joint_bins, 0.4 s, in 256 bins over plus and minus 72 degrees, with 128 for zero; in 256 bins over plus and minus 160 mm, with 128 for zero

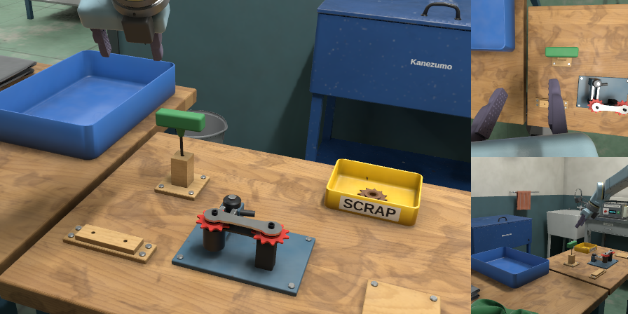R joints -5 20 -29 96 24 53 110, 611 -112 1046, 49 12 -86, 24 -97 -1, 60. Torso joints 425. Camera -14 -439 1272, 83 27 -48, 33 -94 4

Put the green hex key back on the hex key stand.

done
